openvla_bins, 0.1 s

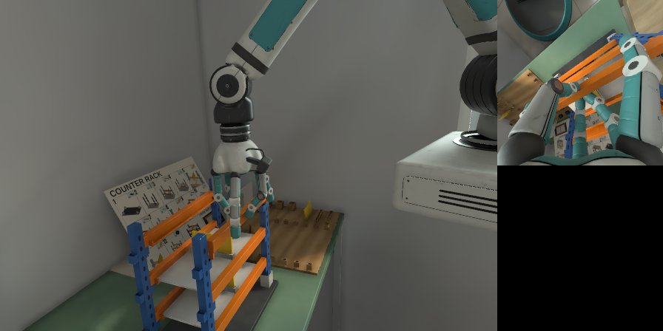R -14 94 648, 7 97 25, -91 -4 40, 10, tips 0 -14 146, 90 -29 145, 7 10 146, -7 10 146, -89 -29 145. Base. Camera 1368, -5 -96 -26

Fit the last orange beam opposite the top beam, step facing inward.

126 128 129 128 128 128 0 128 128 128 128 128 128 129 128 128 127 128 128 128 128 128 128 128 128
